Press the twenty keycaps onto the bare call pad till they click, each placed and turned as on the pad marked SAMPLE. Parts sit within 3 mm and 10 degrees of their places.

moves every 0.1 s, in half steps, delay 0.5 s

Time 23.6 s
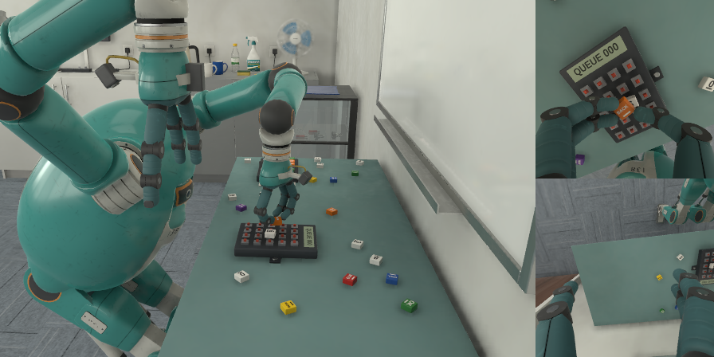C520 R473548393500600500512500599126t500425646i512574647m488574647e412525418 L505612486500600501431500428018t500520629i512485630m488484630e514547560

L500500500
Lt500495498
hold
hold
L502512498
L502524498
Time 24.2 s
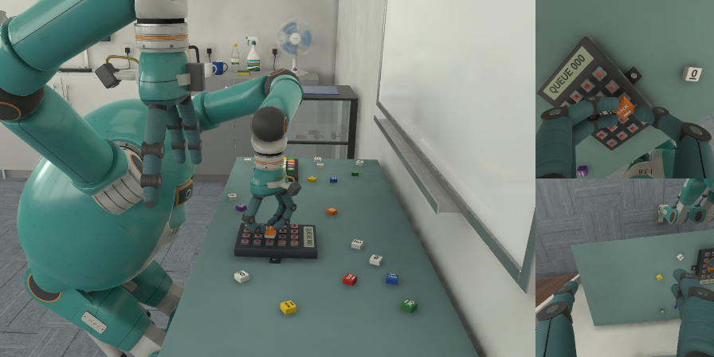C520 R473548393500600500512500599126t500425646i512574647m488574647e412525418 L503613482500600500424500435018t500520630i512485630m488485631e513548556

L502524498
L500516500
hold
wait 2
Lt500497499i500502500m500502499
Lt500501500i500501500m500501500
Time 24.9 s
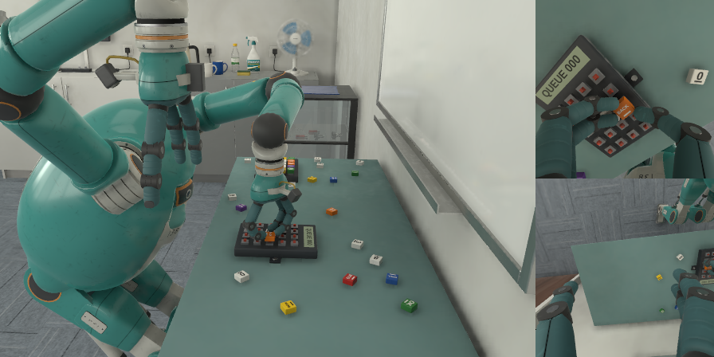C520 R473548393500600500512500599126t500425646i512574647m488574647e412525418 L503618482499600500424500435018t500520630i512485630m488485631e513551556

L500498500t500502500i500498500m500498500
L502494502
L503492503t500501500
Lt500499500i500498500
Lt500498499m500499500
hold
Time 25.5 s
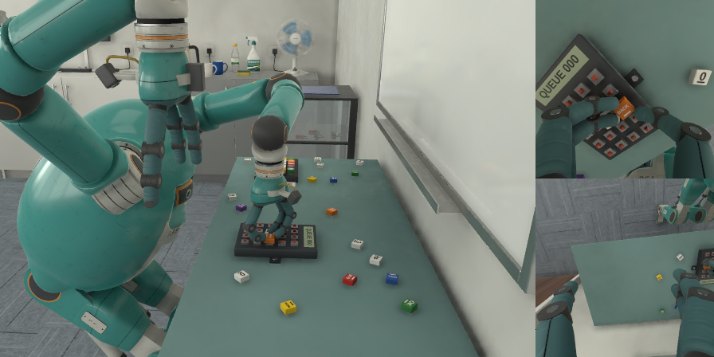C520 R473548393500600500512500599126t500425646i512574647m488574647e412525418 L503618482500600500424500435018t500520630i512485631m488485630e513551556

hold
Lt500494500i500505500m500505500
hold
Li500505500m500505500
Lt500497500i500504500m500504500
Lt500500499i500501499m500501499
Lt500496497i500504498m500504498
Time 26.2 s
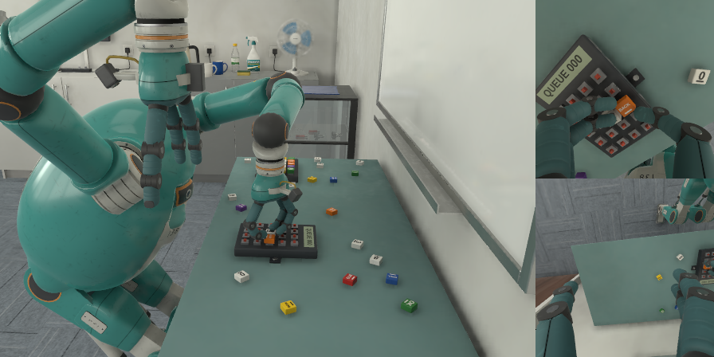C520 R473548393500600500512500599126t500425646i512574647m488574647e412525418 L503617482500600500424500435020t500520630i512482631m488482630e514550556

Lt500500499i500501500m500501500
Lt500497498i500503499m500503499
Lt500500501i500499501m500499501
Lt500498500i500501500m500501500
L500504500t500502502i500499501m500499501
L500510500t500500501
L500518500
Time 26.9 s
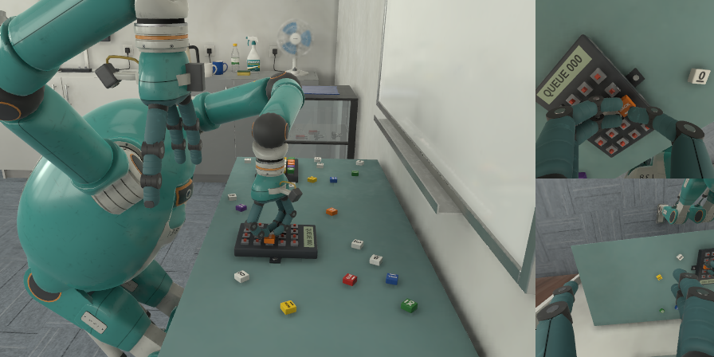C520 R473548393500600500512500599126t500425646i512574647m488574647e412525418 L503617482500600500424500435004t500512628i512490629m488490629e514550556

L500522500
L500526500t500500501
Li500499502m500499502
Lt500500501i500500501
Lt500498500i500501500m500501501
Lt500497499i500503500m500502500
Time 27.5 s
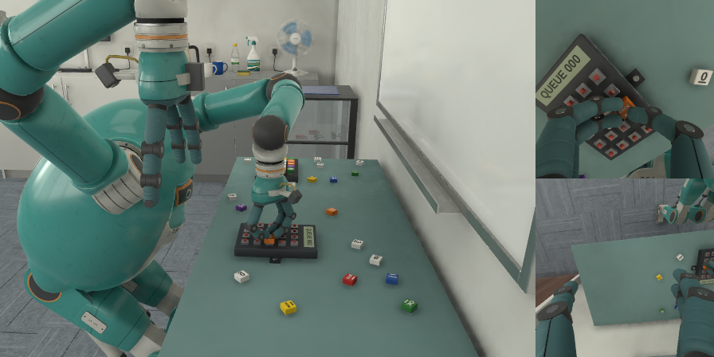C520 R473548393500600500512500599126t500425646i512574647m488574647e412525418 L503618482500600499424500434004t500511628i512490629m488490629e514551556

L500514500t500499500i500501501m500500501
L500498500t500507503i500493502m500493502
L501486504500498500500t500516505i500486503m500486503
L506484511500494500500t500517503i500483502m500483502
L523484530500486500500t500512501
L547484555500476500500i500493500e517480558
L567486582500466500500
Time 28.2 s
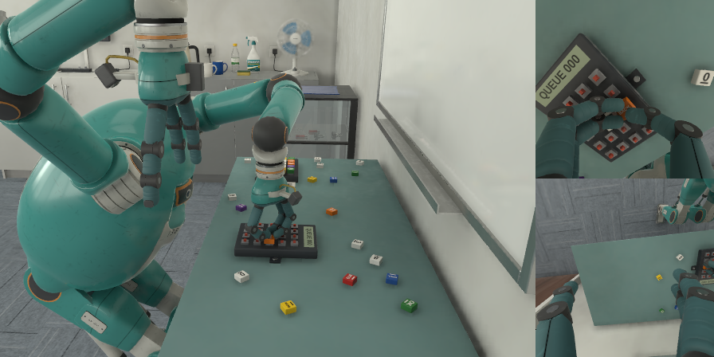C520 R473548393500600500512500599126t500425646i512574647m488574647e412525418 L503619482500600500424500434001t500510626i512491628m488491628e514551556

L579492600500462500500t500501499
L585498606500460500500
L587500608500458500500
L586502606500458500500e504498595
L584504603502460500500
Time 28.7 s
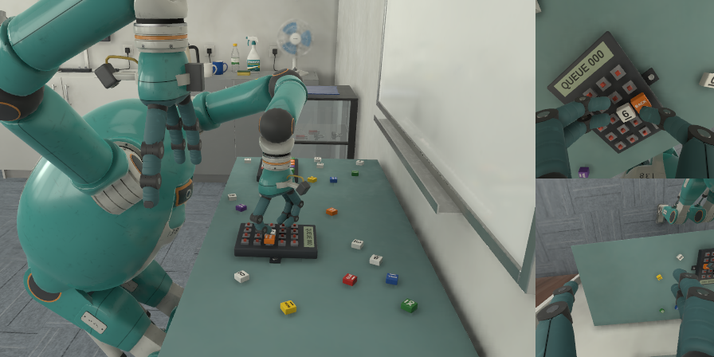C520 R473548393500600501512499599126t500425646i512574647m488574647e412525418 L511614491500600500434500425037t500528630i512474631m488474630e517547569

L572514589502464500500
L553532566500472500500
L533536540500482500500
L514528517502492500500
L505516505
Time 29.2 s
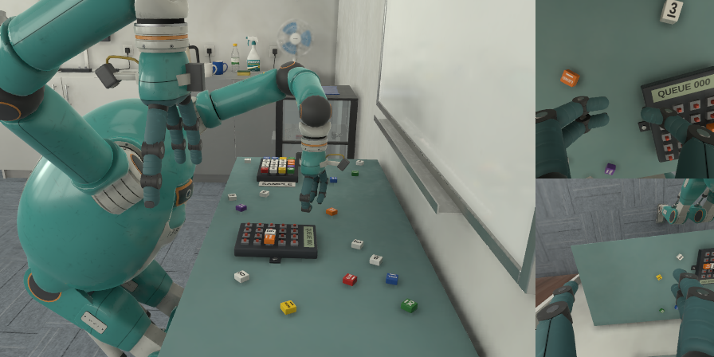C520 R473548393500600501512499599126t500425646i512574647m488574647e413525418 L534614520500600499468499405038t500528629i512473631m488473630e520547596

L500508500
hold
hold
hold
hold
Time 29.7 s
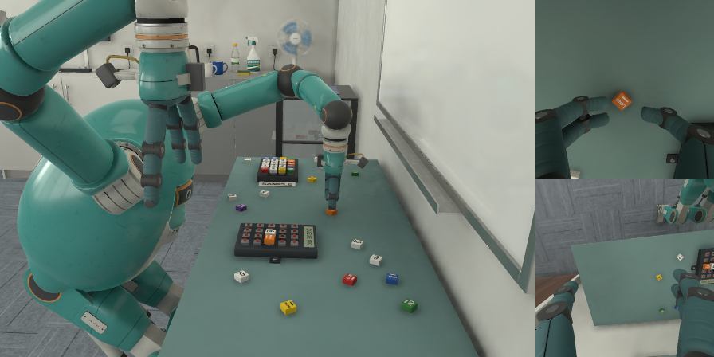C520 R473548393500600501512500599126t500425646i512574647m488574647e413525418 L544621533500600500486500401038t500528629i512473631m488473630e521551603

L500508498500498500500t500494500i500505500m500505500
L500516498500496500500
L500518498i500505500m500505500
L500514500i500505500m500505500
L500508500t500499500i500505500m500505500
Lt500498500i500505500m500505500
Lt500497500i500505500m500505500
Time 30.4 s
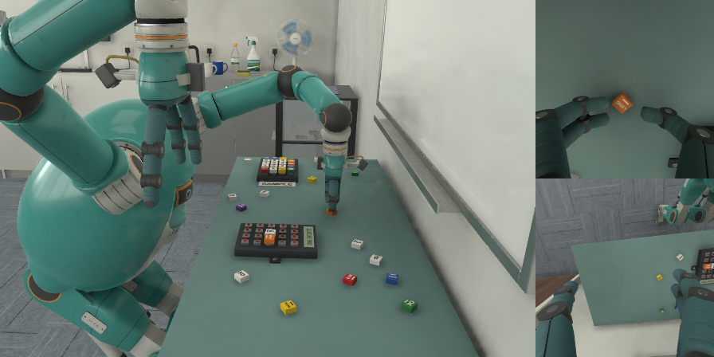C520 R473548393500600500512500599126t500425646i512574647m488574647e413525418 L544623533500600500487500401033t500526629i512475631m488475630e521552603

Lt500496500i500505500m500505500
Lt500496500i500505500m500505500
Lt500501500i500501500m500501500
Lt500496497i500504497m500504497
Lt500491494i500508495m500507495
